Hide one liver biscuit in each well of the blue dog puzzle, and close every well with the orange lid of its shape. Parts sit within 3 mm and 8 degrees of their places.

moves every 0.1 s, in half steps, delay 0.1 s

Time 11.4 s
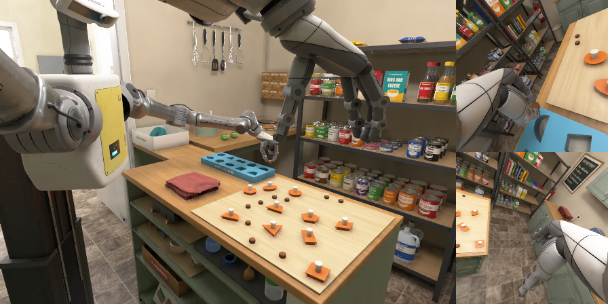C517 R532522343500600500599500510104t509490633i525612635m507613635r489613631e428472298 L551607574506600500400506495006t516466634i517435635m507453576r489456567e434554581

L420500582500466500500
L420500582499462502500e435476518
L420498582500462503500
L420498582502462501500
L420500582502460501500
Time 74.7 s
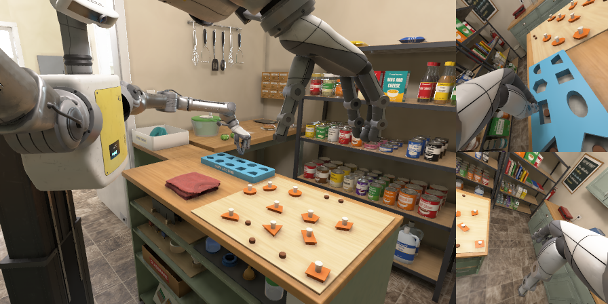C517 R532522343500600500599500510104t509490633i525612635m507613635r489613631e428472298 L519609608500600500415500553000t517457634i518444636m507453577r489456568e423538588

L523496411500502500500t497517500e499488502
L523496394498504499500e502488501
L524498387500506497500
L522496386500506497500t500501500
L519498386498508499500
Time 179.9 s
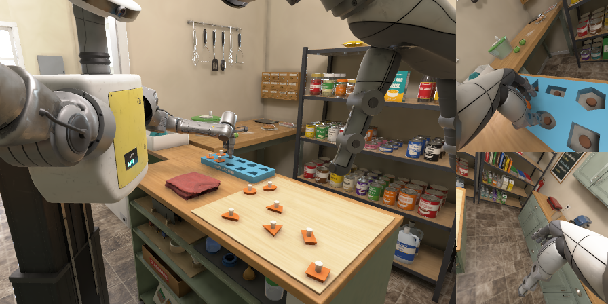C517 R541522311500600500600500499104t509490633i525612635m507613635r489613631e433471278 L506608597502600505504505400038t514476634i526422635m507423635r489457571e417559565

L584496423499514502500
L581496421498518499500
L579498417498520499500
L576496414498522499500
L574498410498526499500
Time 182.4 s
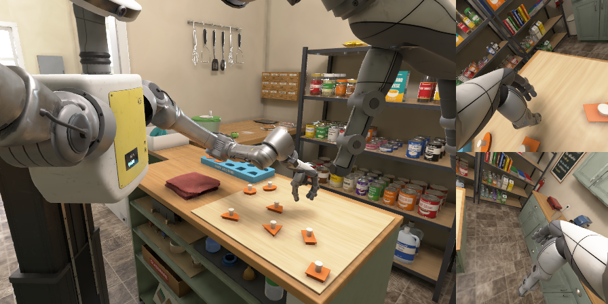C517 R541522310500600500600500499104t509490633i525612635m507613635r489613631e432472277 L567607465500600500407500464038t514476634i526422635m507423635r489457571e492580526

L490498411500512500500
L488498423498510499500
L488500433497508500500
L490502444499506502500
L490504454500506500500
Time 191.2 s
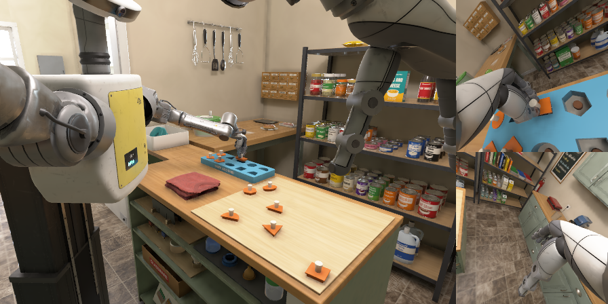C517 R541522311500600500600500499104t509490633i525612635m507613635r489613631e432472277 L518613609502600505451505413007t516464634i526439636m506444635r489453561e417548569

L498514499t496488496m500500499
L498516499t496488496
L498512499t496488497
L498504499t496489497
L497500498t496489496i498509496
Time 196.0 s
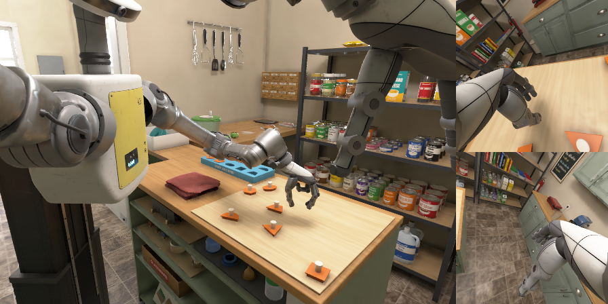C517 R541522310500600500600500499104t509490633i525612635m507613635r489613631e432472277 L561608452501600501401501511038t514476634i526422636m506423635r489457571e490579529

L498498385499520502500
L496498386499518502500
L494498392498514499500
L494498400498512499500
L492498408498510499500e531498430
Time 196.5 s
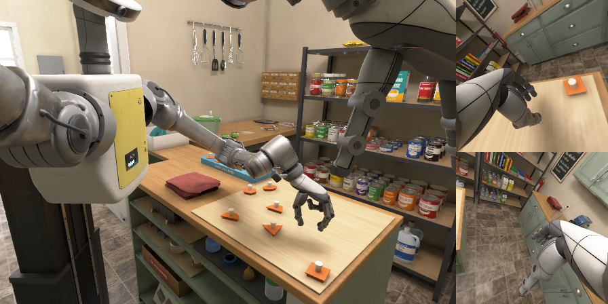C517 R541522310500600500600500499104t509490633i525612635m507613635r489613631e432472277 L560608422500600501404500528038t514476634i526422636m506423635r489457571e502581507

L491498420498510499500
L492500431498508499500
L492500441499506502500
L492502451499504502500
L494506465498504499500
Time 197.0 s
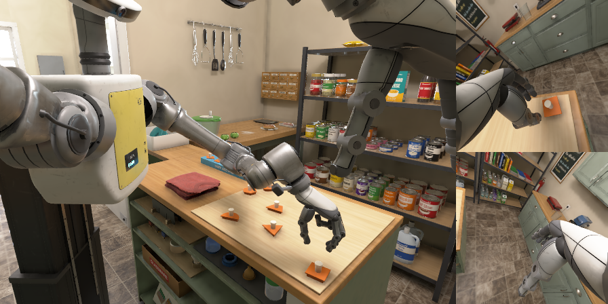C517 R541522310500600500600500499104t509490633i525612635m507613635r489613631e432472277 L559608401499600501406499535038t514476634i526422636m506423635r489457571e508581491

L495512484
L497512498
hold
hold
hold
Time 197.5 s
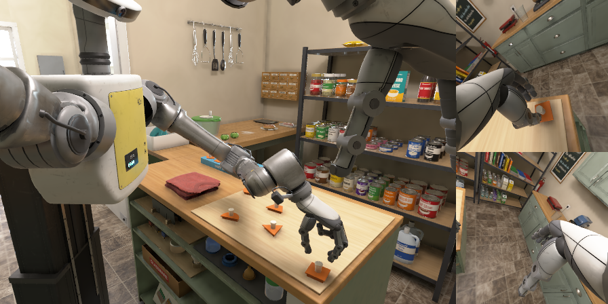C517 R541522310500600500600500499104t509490633i525612635m507613635r489613631e432472277 L558611396500600500407500537038t514476634i526422636m506423635r489457571e508582487

hold
hold
L499498504
L500498507
hold
hold
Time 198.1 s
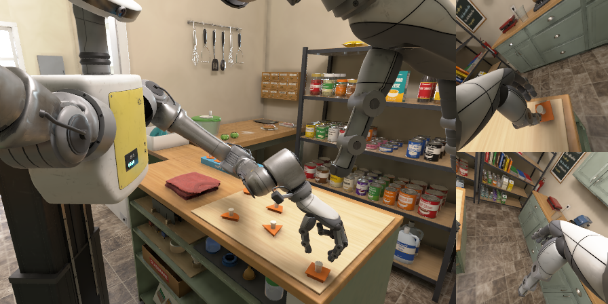C517 R541522310500600500600500499104t509490633i525612635m507613635r489613631e432472277 L558611396500600500407500537038t514476634i526422636m506423635r489457571e508582488

hold
L499520504t500497500i500504500m500503500
L501542508t501495500i500506500m500505500
L500548507i500506500
L498540506t501496500i500506500m500505500e490510503
L498524503t501496500i500506500m500505500
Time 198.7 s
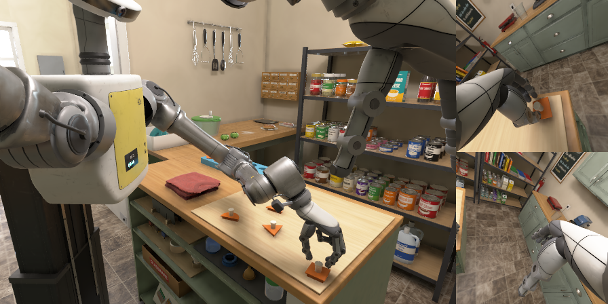C517 R541522310500600500600500499104t509490633i525612635m507613635r489613631e432472277 L559617397500600500407500537029t515472634i526427636m506427635r489457571e505585489

L498510503i500506500m500505500
L497502500t501496500i500506500m500505500
Lt501496500i500506500m500505500
Li500506500m500505500
Lt501496500i499507499m500505500
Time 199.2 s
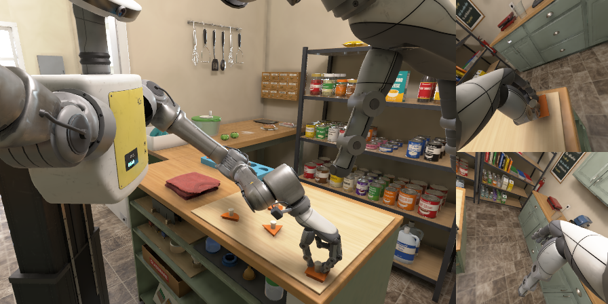C517 R541522310500600500600500499104t509490633i525612635m507613635r489613631e432472277 L558621397500600500407500537015t516467634i526436636m506435635r489457571e504586489

Lt500501500i499501499m500505500
Lm500505500
Lm500505500
Lt500496499i500502499m500500499
L499494502t501491498i500504499m500501498r500500498
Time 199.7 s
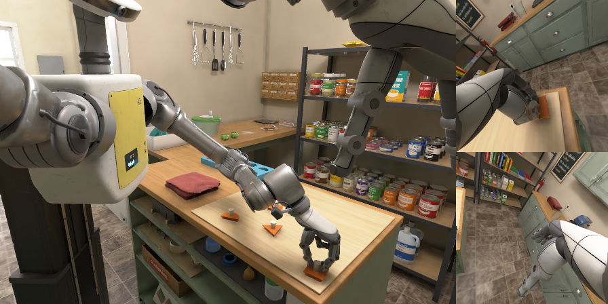C517 R541522310500600500600500499104t509490633i525612635m507613635r489613631e432472277 L558621397500600500407500537011t516468634i525439635m506442636r489457571e504586489

L499478502t501492499i500503500m500500499r500500497
L498458506m500502499r500500497
L500436523500498500500t500494499i499505499m500503499r500500497
L502426544500496500500t500493498i498506498r500500497
L501436574500496500500t501492498r500500497
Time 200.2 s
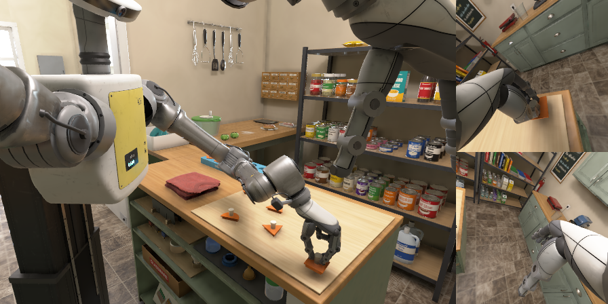C517 R541522310500600500600500499104t509490633i525612635m507613635r489613631e432472277 L559613399500600500407500536009t516465634i526439636m507441635r489456568e506583490

L502456600500494500500t501491497i498506497m500503498r500499497e492478577
L501478614500492500500t501490497m500504498r500499497e479484590
L500492618502490501500t501489496i499507497r500499497
L497498619502488501500t501489497i499507498
L494498616500484500500t501490497r500499498
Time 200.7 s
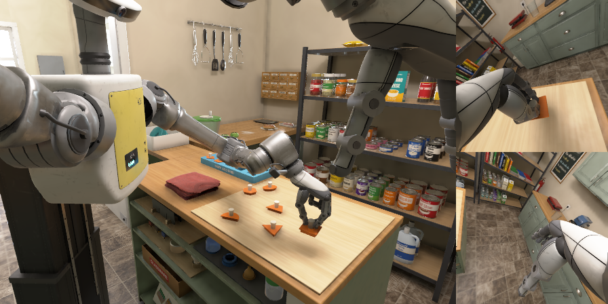C517 R541522310500600500600500499104t509490633i525612635m507613635r489613631e432472277 L560604423500600500405501530008t516464634i525439635m507442635r489455563e503579510

L491500617500482500500t501490498
L488500617502480501500t501490497r500499499e449488577
L488498617502476501500t501490497r500499499e448484574
L487498616501474498500t501489497m500503499e446484567
L484500616501470498500t501490497
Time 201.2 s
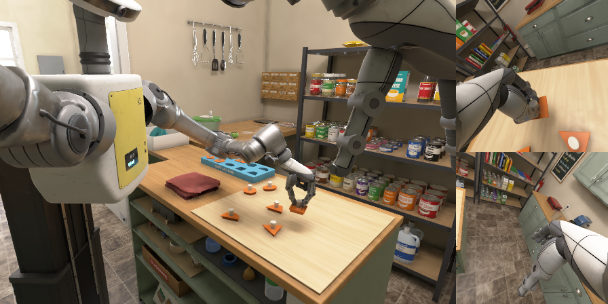C517 R541522310500600500600500499104t509490633i525612635m507613635r489613631e432472277 L558604453500600500401500514008t516465634i526439635m507442635r489454560e489577531

L480500615500468500500t501490497
L478500614502466501500t501490497
L476500613502464501500t501490497
L475500612501464498500t501490497e442480546
L472498612501462498500t501490497
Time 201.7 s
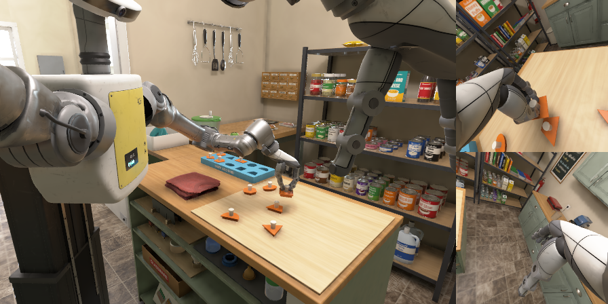C517 R541522310500600500600500499104t509490633i525612635m507613635r489613631e432472277 L554604483501600500401501485008t516464634i526439635m507442635r489454560e473574547

L469498612503462500500t501490497
L466500613502462501500t501490497
L463500610503462500500t501490497
L463498608503464500500
L460500608503466500500e440468529
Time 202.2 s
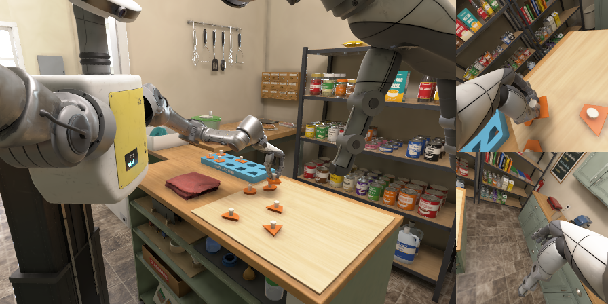C517 R541522310500600500600500499104t509490633i525612635m507613635r489613631e432472277 L547604513502600500412502453008t516464634i526439635m507442635r489454560e456568558

L457500608500468500500e438464528
L456498607500468500500e438464525
L454498606503470500500e437466523
L452498605503474500500
L451500603503478500500
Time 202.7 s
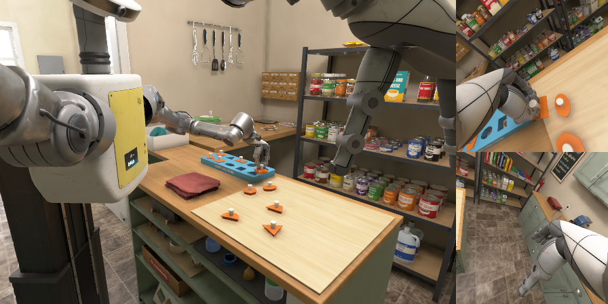C517 R541522311500600500600500499104t509490633i525612635m507613635r489613631e432472277 L536604541502600501429502429008t516464634i526439635m507442635r489454560e438559565

L449500599503482500500
L449498592502484501500
L454500583502486501500e451474505
L458502574503488500500e458478503
L463508562503490500500e463490499
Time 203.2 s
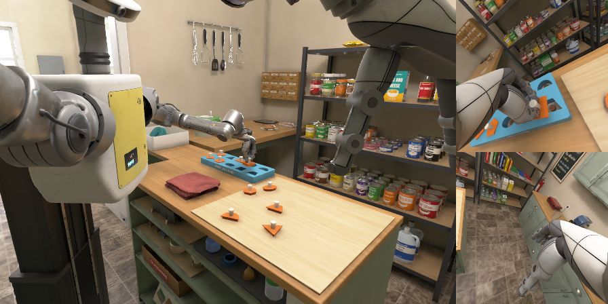C517 R541522311500600500600500499104t509490633i525612635m507613635r489613631e432472277 L525604566502600502441502419008t516464634i526439635m507442635r489454560e422551568

L468514551500492500500t501490497i498508497e470498497
L475522536500494500500e478506496
L482526524503494500500
L491522511t500493499i499506498m500501500
L495518504t500493499
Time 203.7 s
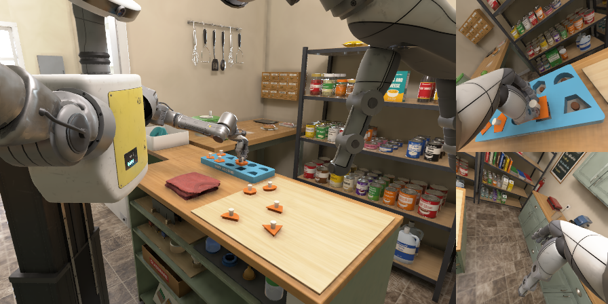C517 R541522311500600500600500499104t509490633i525612635m507613635r489613631e432472277 L518609579502600502447503415008t516465634i525440635m507442635r489454560e414550568

Lt501493498
L498502499t501493498r500500501
hold
hold
hold
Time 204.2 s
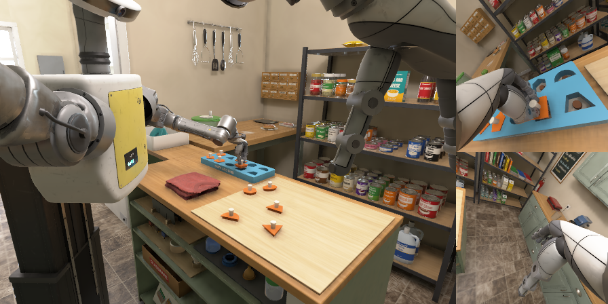C517 R541522311500600500600500499104t509490633i525612635m507613635r489613631e432472277 L517611579502600503448504415009t516465634i526439635m507441635r489454561e414552567

hold
L498498496
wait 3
L497502498503494500500
L496504499505488496500
L496506499504490498500
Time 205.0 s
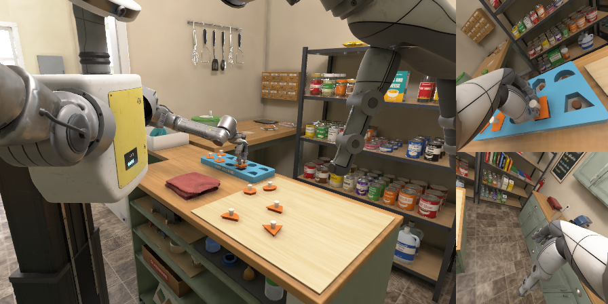C517 R541522311500600500600500499104t509490633i525612635m507613635r489613631e432471277 L517612579502600504449504414009t516465634i526439635m507441635r489454561e414553567

L497508498
L498508499
L498510499
L498514499
L498516499
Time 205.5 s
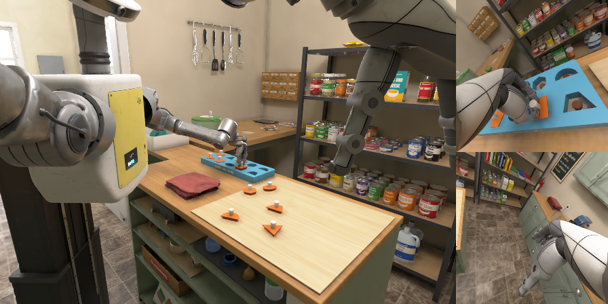C517 R541522311500600500600500499104t509490633i525612635m507613635r489613631e432472277 L517614579502600506453506412009t516465634i526439635m507441635r489454561e415556566

hold
L497502500501500498500
L497500498t501492498
Lt501493498
Lt501494498i499504498
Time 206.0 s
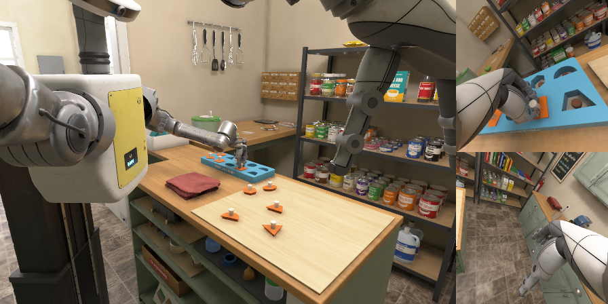C517 R541522311500600500600500499104t509490633i525612635m507613635r489613631e432471277 L517616579503600506453507412008t516465634i526440635m507441635r489454561e415558566

L498498499t500498500i500502500m500501500
Lt500501500i500499500m500499500
L498496499
L498496499t500501500m500499500
L498494499t500501500i500499500m500499500
L498492499t499503500i500497500m500496500
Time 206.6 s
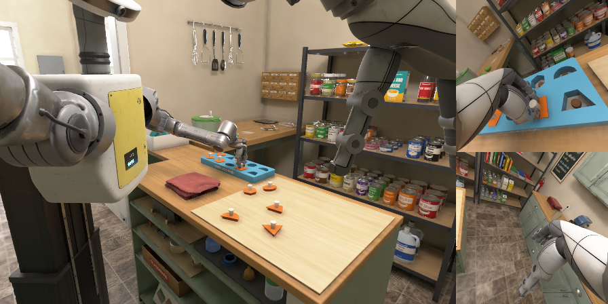C517 R541522311500600500600500499104t509490633i525612635m507613635r489613631e432471277 L517616579503600506453507412012t516467634i526438636m507440636r489454561e415558566

L497486500t499506500i500491500m500490500r500501503
L497480500t499508500i500489500m500487500r500502506e501484506
L498470499t498510500i500488500m500487500r500503507e504476508
L498464499t499506500m500491500r500501506
L498472499r500501504
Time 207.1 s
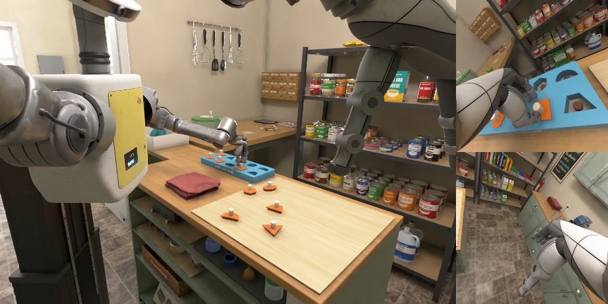C517 R541522311500600500600500499104t509490633i525612635m507613635r489613631e432472277 L517611579503600506453507412036t514477634i526425636m507425635r489456567e415555567

Lt500499500r500500503
hold
hold
hold
B495504500
B485511500
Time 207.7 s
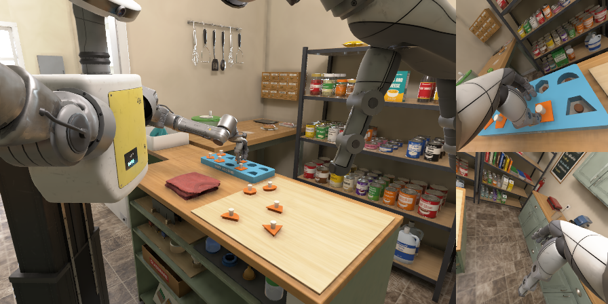C517 R541522311500600500600500499104t509490633i525612635m507613635r489613631e432471277 L517609579503600506453507412038t514477634i526422636m507422636r489456571e415553567

B474519499
B465526499
B458532499
B452537499
B448539499
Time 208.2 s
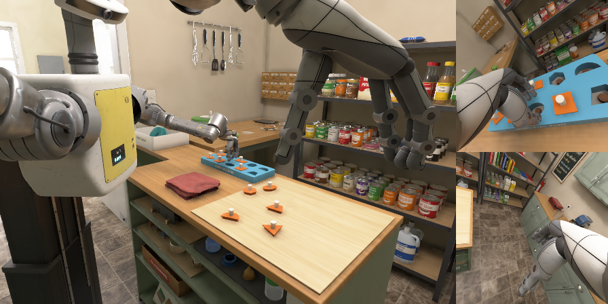C517 R526522321500600500600500499104t509490633i525612635m507613635r489613631e418472287 L503609589503600506453507412038t514477634i526422636m507422636r489456571e401552578

B447540499
B449539500
B453536500
B459531499
B467524499
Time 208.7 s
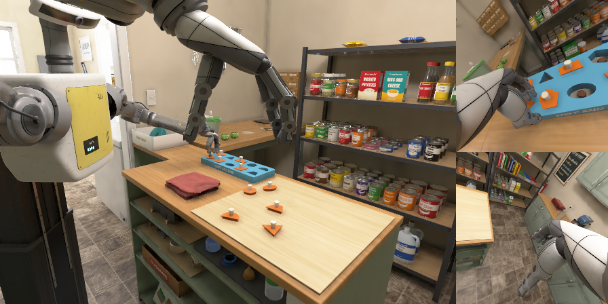C517 R500522342500600500600500498104t509490633i525612635m507613635r489613631e392471309 L477609610503600506452507412038t514477634i526422636m507422636r489456571e375553598

B477517500
B488509500
hold
hold
hold
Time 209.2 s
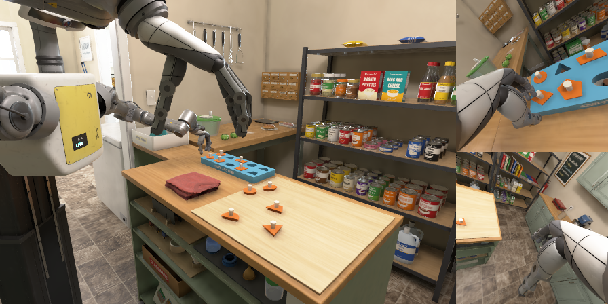C517 R489522349500600500600500498104t509490633i525612635m507613635r489613631e381472316 L467609618503600506452507412038t514477634i526422636m507422636r489456571e366553606

hold
hold
hold
hold
hold
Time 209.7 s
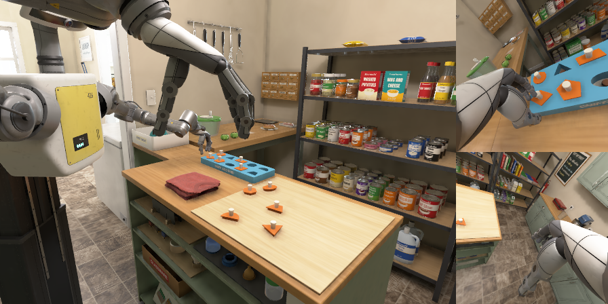C517 R490522349500600500600500498104t509490633i525612635m507613635r489613631e381472316 L467609617503600506452507412038t514477634i526422636m507422636r489456571e365553606

L507498480500512500500
L513496460500526500500
L521494436500532500500
L530492422500532500500
L539492406497532500500e535502504
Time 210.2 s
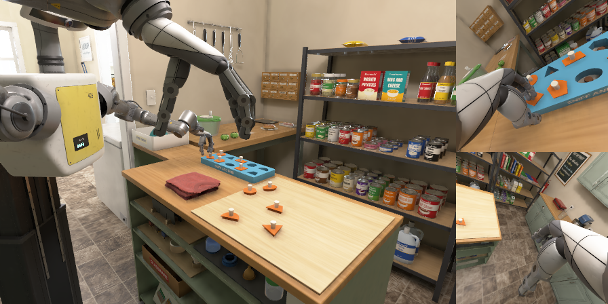C517 R490522349500600500600500498104t509490633i525612635m507613635r489613631e381471316 L471609610503600506440506420038t514477634i526422636m507422636r489456571e366552606

L542494399497534500500e544508501
L542494396497534500500e548512499
L542496396497534500500e550518498
L541496398497536500500
L542498396497536500500
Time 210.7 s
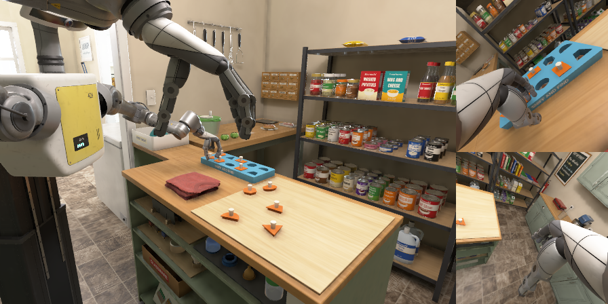C517 R490522349500600500600500498104t509490633i525612635m507613635r489613631e381471316 L481608584504600504419505442038t514477634i526422636m507422636r489456571e378555606

L542498396497536500500
L542498396498538499500
L542496396498538499500
L540498395497538500500
L542498396497540500500
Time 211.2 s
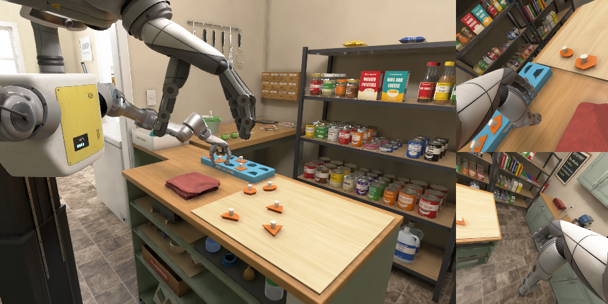C517 R490522349500600500600500498104t509490633i525612635m507613635r489613631e381472316 L492608557504600503404505471038t514477634i526422636m507422636r489456571e394563602

L542498396497540500500e575520472
L542496396497540500500
L543496394499540502500
L544498397499540502500
L542498396497540500500
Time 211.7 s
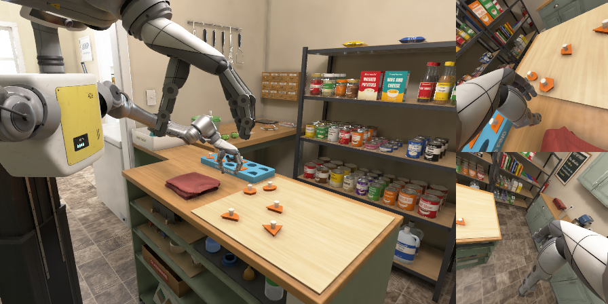C517 R490522349500600500600500498104t509490633i525612635m507613635r489613631e381472316 L503608530503600501400503506038t514477634i526422636m507422636r489456571e413569594

L542498396498540499500
L542496396498540499500
L544496397497538500500
L544498397499538502500
L542498396500538500500
